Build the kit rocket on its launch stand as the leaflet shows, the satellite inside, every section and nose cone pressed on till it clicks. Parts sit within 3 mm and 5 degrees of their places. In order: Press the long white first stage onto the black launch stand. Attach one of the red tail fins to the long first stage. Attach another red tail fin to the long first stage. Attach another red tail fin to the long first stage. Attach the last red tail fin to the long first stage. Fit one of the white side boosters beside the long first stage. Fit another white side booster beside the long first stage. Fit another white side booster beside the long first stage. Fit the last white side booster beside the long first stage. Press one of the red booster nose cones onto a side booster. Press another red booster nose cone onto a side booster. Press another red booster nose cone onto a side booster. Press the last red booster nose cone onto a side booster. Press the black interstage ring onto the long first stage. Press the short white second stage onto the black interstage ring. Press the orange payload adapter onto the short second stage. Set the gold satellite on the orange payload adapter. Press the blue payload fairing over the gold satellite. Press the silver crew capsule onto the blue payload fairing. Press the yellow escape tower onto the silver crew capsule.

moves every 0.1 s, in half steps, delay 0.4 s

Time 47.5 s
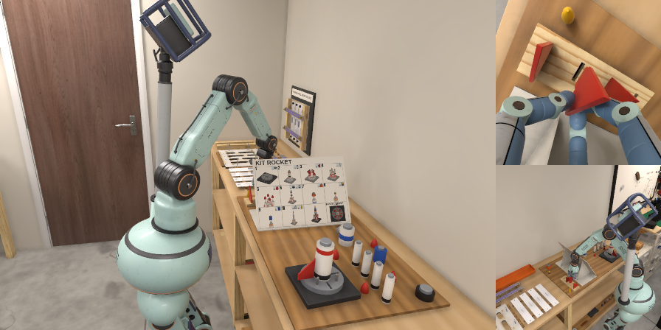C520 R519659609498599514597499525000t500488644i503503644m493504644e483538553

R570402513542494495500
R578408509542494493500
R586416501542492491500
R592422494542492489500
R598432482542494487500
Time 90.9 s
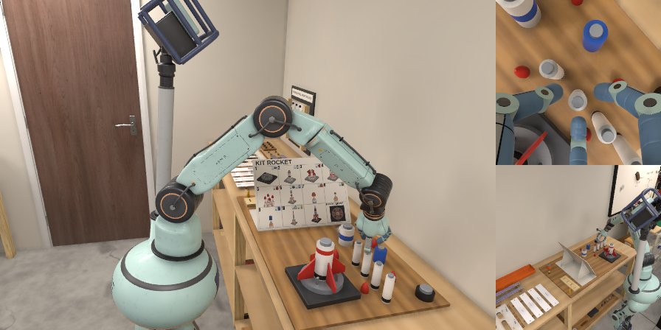C520 R601649479521590538554522419038t500473647i523513647m476514646e517544466

R500516500t500506498i493496497m507496497
Rt500511496i486492494m513492494
R500500500t500502499i497498499m503498499
Rt500506498i493495497m506496498
Rt500511495i487492493m512493494
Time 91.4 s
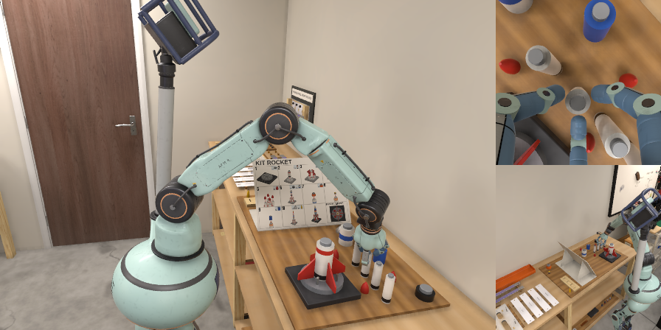C520 R600660478521590538554522419031t500476646i520511645m479512645e521549465

Rt500512495i486491493m513493494
Rt500513495i486491493m514493494
Ri486490492m514493493
Ri485490492m514492493
Rt500513494i485489491m515492492
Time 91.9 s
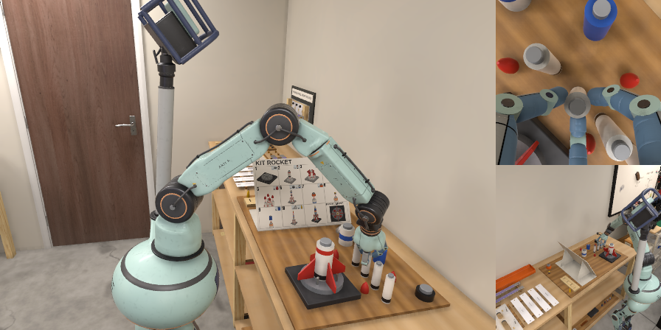C520 R600660478521590538554522419022t500480645i516510644m484509644e521549465

R500488502i484489491m515491492
R500468502m516491491
R496444494498500500500
R486424482496500504500
R471410466494502508500
R457404451492502508500
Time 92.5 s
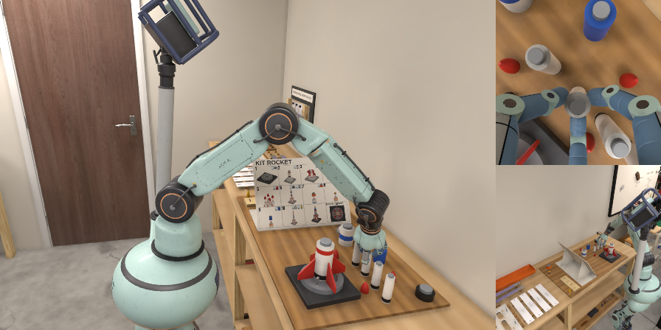C520 R600659478521590538554522419021t500480645i516510645m484509644e520549465

R447402443490502510500
R441406437488504510500i485488491m515492492
R433412437488504508500
R421420439490504506500
R407444448496504502500
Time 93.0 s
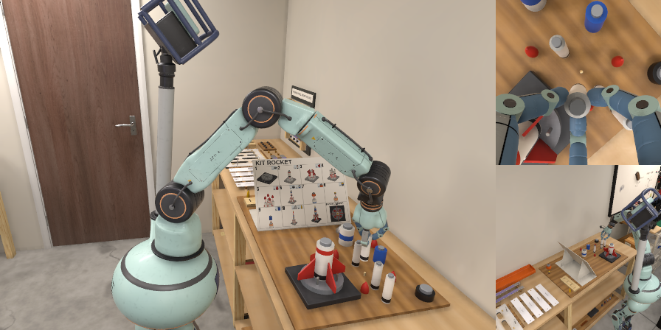C520 R593636469518593533552519417021t500480645i515509645m485508644e509538465

R395480462500502496500
R400526484506500494500
R418566507512498492500
R446586517512498494500
R470586513508498496500
